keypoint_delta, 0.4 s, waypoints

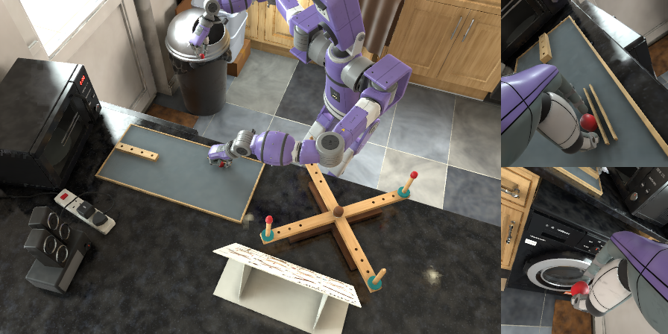R -218 1282 1507, 0 100 1, -65 1 -76, 7, tips 16 32 124, 15 63 126, 7 45 62, -10 43 55. L -106 1321 922, 0 100 1, 94 0 -34, 18, tips 15 -25 124, 15 -71 126, 6 -44 74, -10 -40 66. Base. Camera 1345, 1 82 57, 100 -1 0

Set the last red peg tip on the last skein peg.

R500500500495500495505500506t501513496i502486496m500500500r500500500 L500500500491499503509500497t500493500i500508500m500500500r500500500 B500500500
